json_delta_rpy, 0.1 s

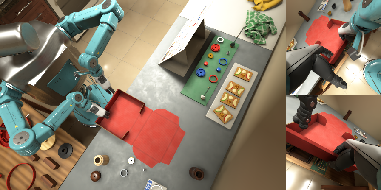R 448 -40 22, -3 18 -98, 99 -14 -6, 10, tips 16 36 123, 21 59 124, 4 62 124. L 393 79 131, -37 11 -92, -89 22 39, 96, tips 15 12 123, 21 -104 125, 4 -106 125. Base. Camera 863 -93 984, -26 25 -93, 85 52 -10

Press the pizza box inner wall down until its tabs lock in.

{"right": {"position": {"x": 0.9, "y": 0.0, "z": 0.1}, "rotation": {"roll": 0.1, "pitch": 1.8, "yaw": 0.0}, "grip": 0.12, "thumb": {"thumb_x": -0.2, "thumb_y": -1.7, "thumb_z": -0.2}, "index": {"index_x": 0.1, "index_y": 1.9, "index_z": 0.2}, "middle": {"middle_x": -0.1, "middle_y": 1.4, "middle_z": 0.3}}}
